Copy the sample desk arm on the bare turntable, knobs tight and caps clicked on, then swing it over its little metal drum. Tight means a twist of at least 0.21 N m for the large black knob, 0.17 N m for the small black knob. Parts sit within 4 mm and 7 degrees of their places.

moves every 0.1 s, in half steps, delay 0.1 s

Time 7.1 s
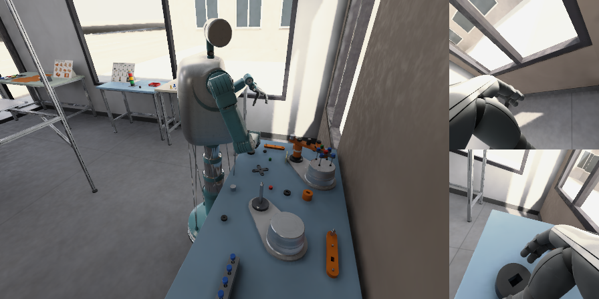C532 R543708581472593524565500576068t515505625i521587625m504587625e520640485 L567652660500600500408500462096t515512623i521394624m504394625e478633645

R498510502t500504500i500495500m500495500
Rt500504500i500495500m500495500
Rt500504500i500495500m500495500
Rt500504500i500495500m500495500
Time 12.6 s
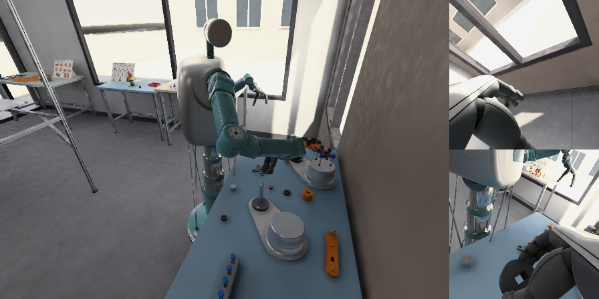C532 R546661459462593502503499600051t515512624i521577625m504579625e504597417 L567652660500600500408500462096t515512623i521394624m504394625e478633645

R470534453498492502500t500517498i500490499
R484522477
R493508493
hold
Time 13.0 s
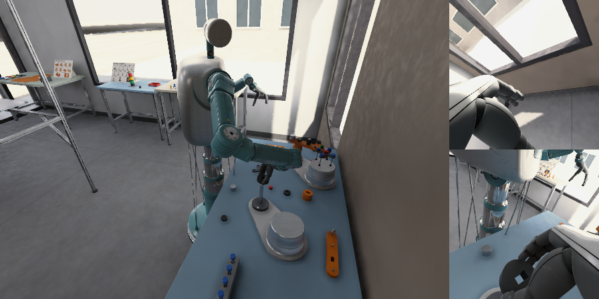C532 R541667451462592500498499600051t515512624i521577625m504579625e499597416 L567652660500600500408500462096t515512623i521394624m504394625e478633645

R500500500
R500502500500500498500
R496504499500502492500
R492508498501504486500
R492516498501502486500
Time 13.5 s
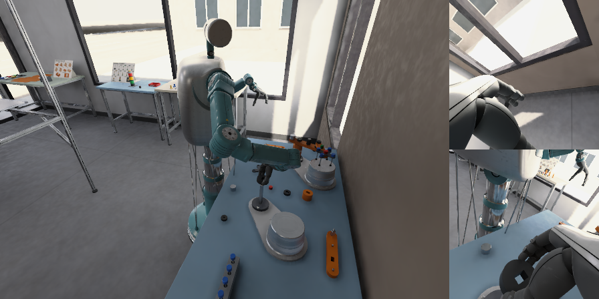C532 R540668451465594500499500600051t515512624i521577625m504579625e498597416 L567652660500600500408500462096t515512623i521394624m504394625e478633645

R496524499500502490500
R500524500
R502522500
R502530500
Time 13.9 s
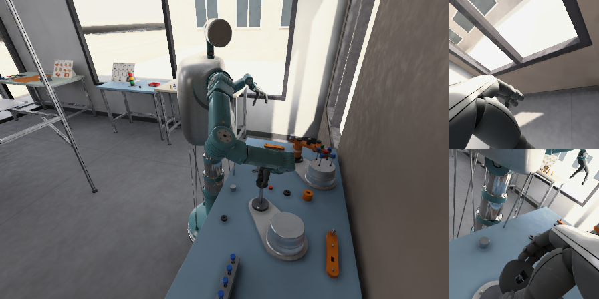C532 R540672451471596500500500600051t515512624i521577625m504579625e493599417 L567652660500600500408500462096t515512623i521394624m504394625e478633645

R500542500
R500556500
R500568500
R500574500
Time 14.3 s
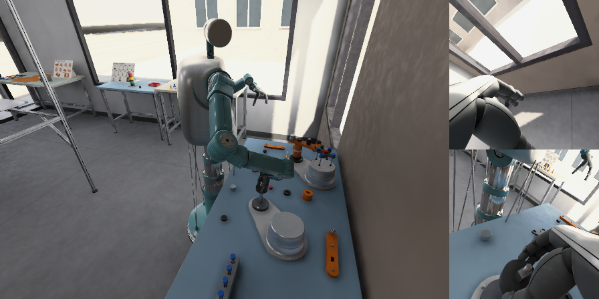C532 R540681451471596500500500600051t515512624i521577625m504579625e495604419 L567652660500600500408500462096t515512623i521394624m504394625e478633645

R500572500
R500570500
R500566500
R500550500
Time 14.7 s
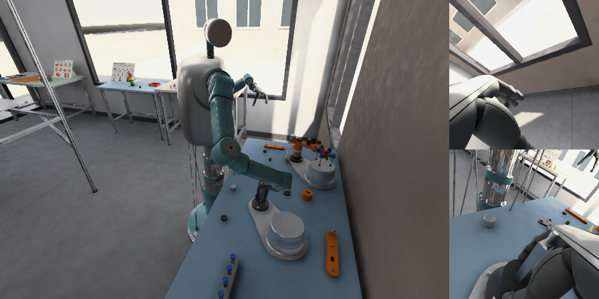C532 R540698451471596501500499600051t515512624i521577625m504579625e498614425 L567652660500600500408500462096t515512623i521394624m504394625e478633645

R496540499
R496522499
hold
hold
